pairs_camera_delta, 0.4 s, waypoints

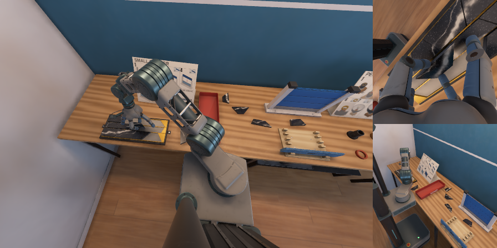R -306 2 787, -1 63 78, 9 -77 63, 34, tips 0 -27 157, 99 0 155, 0 26 157, -97 0 156. Base. Head 6 63. Camera 1532, 0 -45 -89

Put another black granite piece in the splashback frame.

position x=-1 y=+3 z=+8 rotation rx=+0.0 ry=+0.2 rz=+0.5 grip=-14 thumb thumb_x=+0 thumb_y=+7 thumb_z=-3 index index_x=+0 index_y=+0 index_z=+0 middle middle_x=+0 middle_y=-12 middle_z=-5 ring ring_x=+0 ring_y=+0 ring_z=+0 | base forward=+0 left=+0 turn_left=+0.0 | head pan=-0.1 tilt=-0.1
